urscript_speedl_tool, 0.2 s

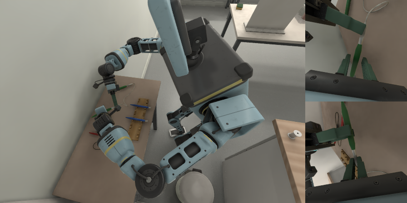R -247 684 431, 19 66 -72, -32 74 59, 8. L -310 690 384, -35 67 66, 32 74 -59, 32. Base. Camera 750, -3 84 55, 100 4 0

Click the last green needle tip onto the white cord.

speedl(in_tool([0.000, 0.000, 0.000, 0.00, 0.00, 0.00]), a=5) # right
rq_move(255) # right
speedl(in_tool([0.001, 0.001, -0.056, -0.02, -0.01, 0.01]), a=5) # left
rq_move(181) # left
set_base([0.000, 0.000, 0.00])
